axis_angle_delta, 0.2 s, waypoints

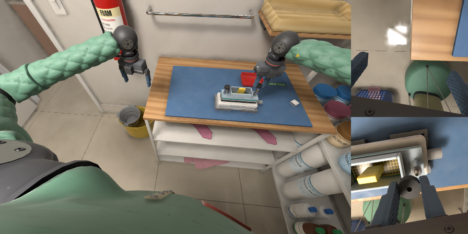R 778 -216 179, 0 0 -100, 27 -96 0, 28. L 608 360 197, 0 0 -100, 0 -100 0, 110. Base. Camera 133 22 694, 54 17 -82, 29 -96 0

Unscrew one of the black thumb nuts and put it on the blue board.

right position: -2.6 3.6 0.8; rotation: 0.00 0.01 -1.00 17.1; gripper: 1.9
left position: 0.0 0.0 0.0; rotation: 0.84 0.55 0.02 0.1
base: 0.0 0.0 0.0
